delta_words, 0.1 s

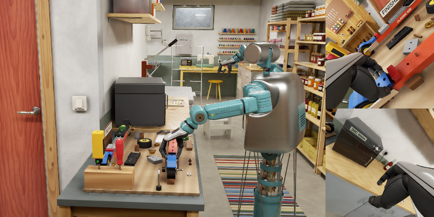R 432 278 2428, -17 98 5, -94 -18 30, 21, tips 15 22 125, 15 72 126, 6 44 74. L 45 518 1423, -3 100 -1, 100 3 -6, 29, tips 16 -23 124, 24 -67 124, 7 -67 124. Base. Camera 1495, 0 21 98, 100 -1 0

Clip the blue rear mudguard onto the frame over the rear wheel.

R left 2 up 1 near 1 tipaway 0 open 1t500500500i500500500m500500500 L right 1 near 1 tipright 1 close 15t505462485i498517495m499518493 B500500500
